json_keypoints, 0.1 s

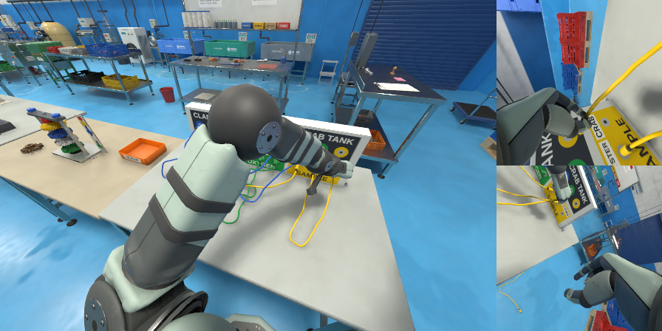R 470 -276 1077, 8 -19 -98, 90 43 -1, 11, tips 13 23 104, 13 56 105, 5 36 62, -9 34 55. L 641 40 957, 64 25 -73, -39 92 -3, 0, tips 12 -30 104, 13 -47 105, 6 -38 52, -8 -36 47. Base. Head 35 41. Camera 123 48 1369, 61 43 -66, 57 -82 0
{"right": {"points": [460.3, -253.1, 1194.2, 455.9, -282.6, 1076.9, 483.8, -269.4, 1076.6], "thumb": [12.5, 22.7, 104.4], "index": [12.6, 55.9, 105.2], "middle": [5.4, 36.4, 62.3], "ring": [-8.7, 33.7, 55.1]}, "left": {"points": [564.9, 10.7, 1044.9, 637.3, 49.3, 956.8, 645.2, 31.0, 957.5], "thumb": [11.9, -30.0, 104.4], "index": [13.5, -46.8, 105.4], "middle": [5.6, -37.9, 52.3], "ring": [-8.3, -36.1, 46.6]}, "base": [0.0, 0.0, 0.000], "head": [0.611, 0.723]}

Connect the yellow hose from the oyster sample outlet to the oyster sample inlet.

{"right": {"points": [460.0, -253.5, 1194.2, 455.8, -283.0, 1076.9, 483.6, -269.8, 1076.6], "thumb": [12.2, 22.2, 104.1], "index": [12.5, 55.6, 105.2], "middle": [5.3, 36.5, 62.8], "ring": [-8.8, 34.0, 55.3]}, "left": {"points": [542.4, 30.2, 1082.5, 621.6, 69.5, 1000.9, 629.0, 50.9, 1001.6], "thumb": [13.6, -40.5, 101.0], "index": [15.2, -35.8, 101.3], "middle": [5.6, -37.4, 52.9], "ring": [-8.3, -35.7, 47.0]}, "base": [0.1, 0.0, 0.000]}
